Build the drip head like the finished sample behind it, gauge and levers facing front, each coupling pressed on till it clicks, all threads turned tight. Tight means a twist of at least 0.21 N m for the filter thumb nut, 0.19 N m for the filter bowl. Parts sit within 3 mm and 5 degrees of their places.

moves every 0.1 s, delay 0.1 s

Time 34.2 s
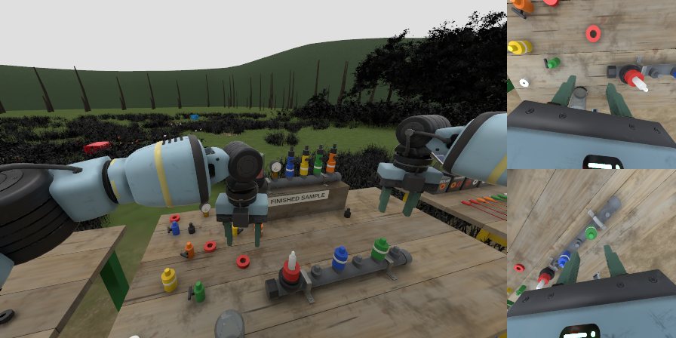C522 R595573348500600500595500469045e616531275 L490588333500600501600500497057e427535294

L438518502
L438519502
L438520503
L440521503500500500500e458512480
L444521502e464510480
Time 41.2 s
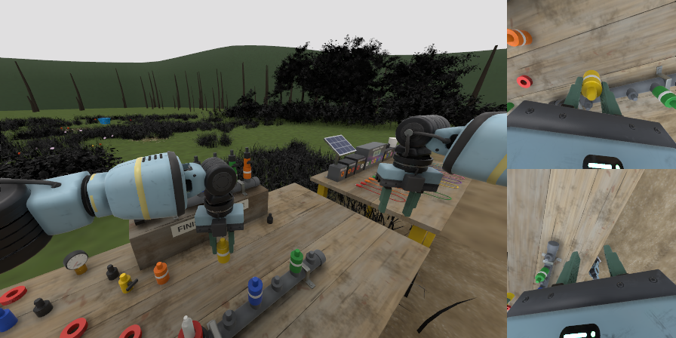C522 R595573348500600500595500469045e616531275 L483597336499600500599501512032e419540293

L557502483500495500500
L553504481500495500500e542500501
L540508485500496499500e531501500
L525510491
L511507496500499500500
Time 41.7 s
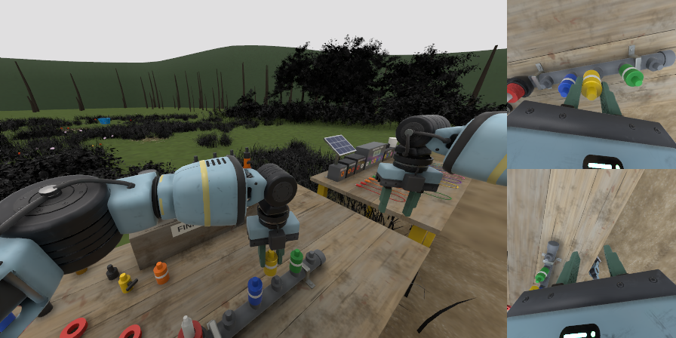C522 R595573348500600500595500469045e616531275 L512599329500600500598500521032e442540296

L503503499
hold
hold
hold
L500506501
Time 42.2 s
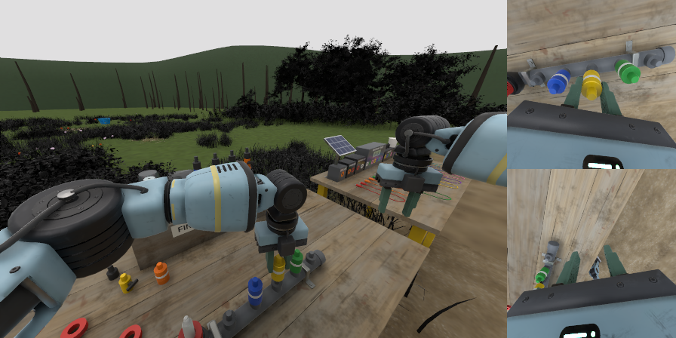C522 R595573348500600500595500469045e616531275 L515601328500600500598500522032e445542296

L500511502
L500514502
L500513501
L500514500
L500514500
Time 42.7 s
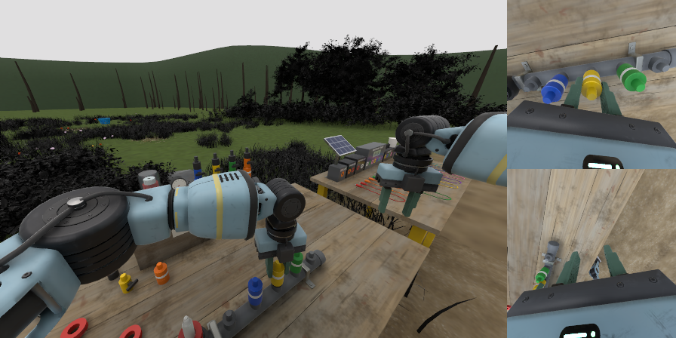C522 R595573348500600500595500469045e616531275 L515607328500600500598500522032e446545296

L500514500
L500518501
L500519501
hold
hold
hold
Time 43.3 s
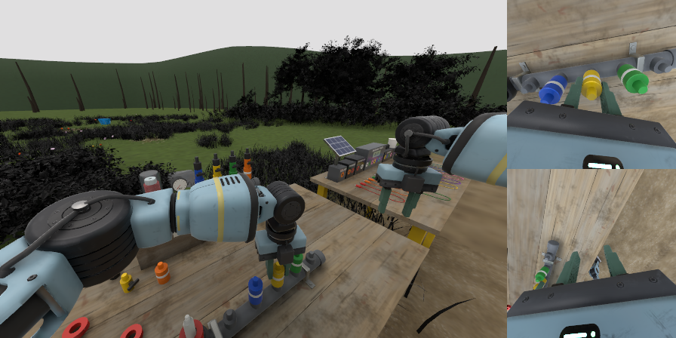C522 R595573348500600500595500469045e617531276 L515608329500600500598500522032e446546297

L500509500
L500500500e500497500
L500498500e499494499
hold
hold
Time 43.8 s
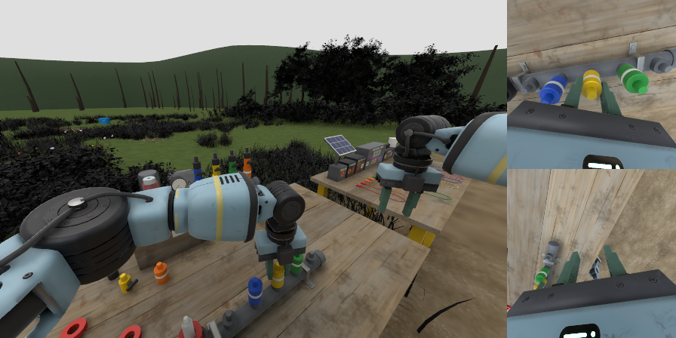C522 R595573348500600500595500469045e616531275 L515608328500600500598500522032e445545296

hold
L500498500500500500513
hold
hold
L500500500
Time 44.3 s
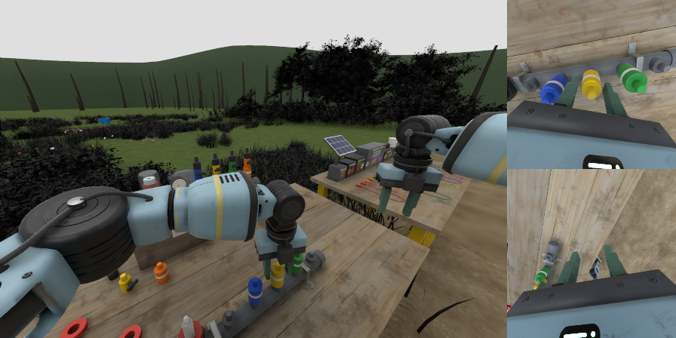C522 R595573348500600500595500469045e616531275 L515607328500600500598500522045e445545296

L500498500
L500489500
L497477500
L486466503500497500500
L473461507501494500500
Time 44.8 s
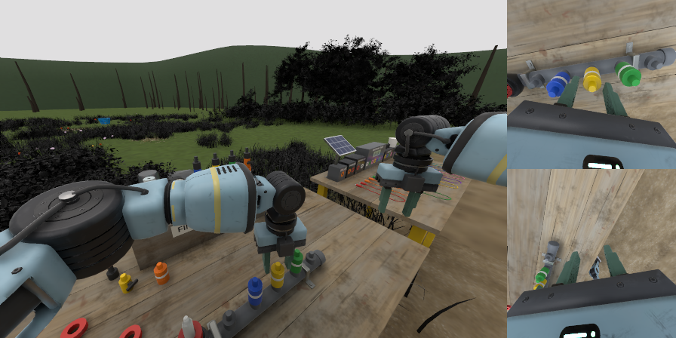C522 R595573348500600500595500469045e616531275 L514600329500600500598500522045e445542296

L457474511502491500500e463484497
L445492514502488501500e454492496
L438504514502487501500e449498494
L438508513502487501504e450500491
L438511510501487501500e452504489
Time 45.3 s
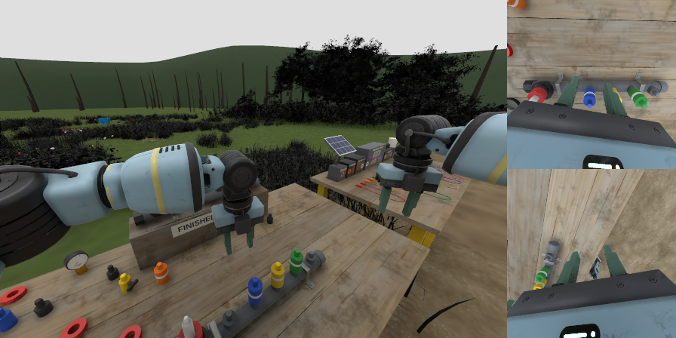C522 R595573348500600500595500469045e616531275 L487592335499600504591499541045e424536294

L438510508502486501500e454505487
L437511506502486502500e456504484
L437511504502487502500e457505481
L437510501502487502500e458505478
L438510498501487501500e460506476
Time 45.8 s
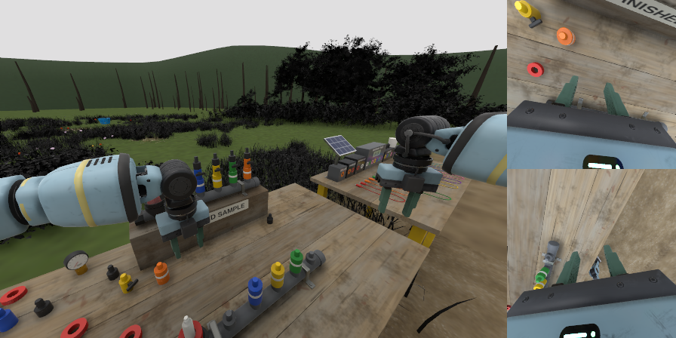C522 R595573348500600500595500469045e616531275 L453598338495600507578500563049e399538285

L438510496501487501500e462506474
L438510495502487502500
L439512493501487502500
L443514492501488502500
L458514494501491502500
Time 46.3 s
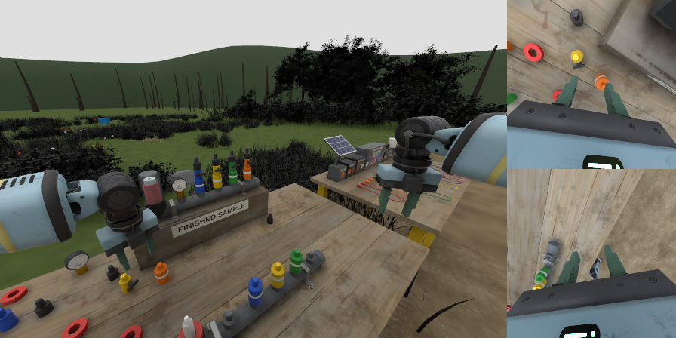C522 R595574348500600500595500469045e616531275 L419604334491599508560500580049e379543271

L474515496500494501500
L489509499
hold
hold
L500500500
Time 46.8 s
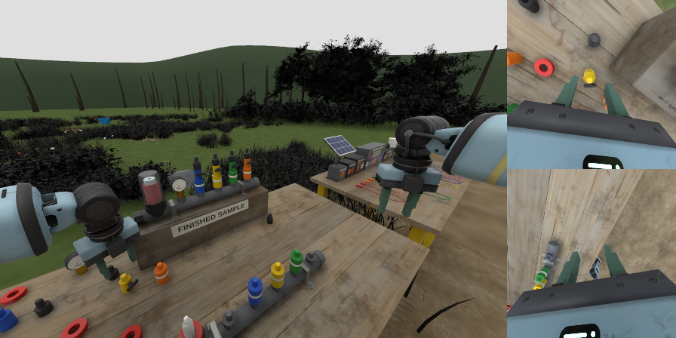C522 R595573348500600500595500469045e616531275 L409609333489599507554500584049e373546265

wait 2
L501508498501499501500e499500500
L501517497501497501500e499503501
L501525498e500507501
L500530499e501511503
L500526500e502510504
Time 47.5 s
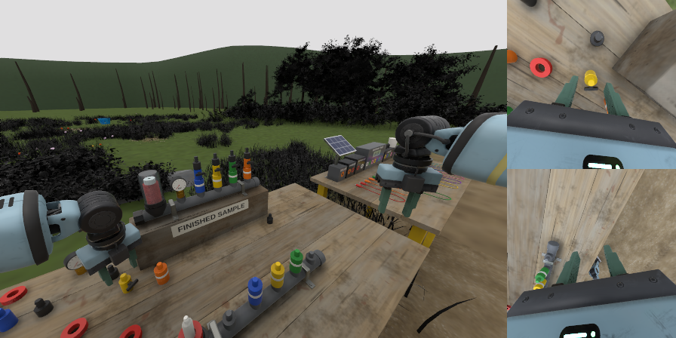C522 R595573348500600500595500469045e616531275 L409615332488599508552500586049e373547265

L500520500e501507502
L500510500
L500504500
hold
hold
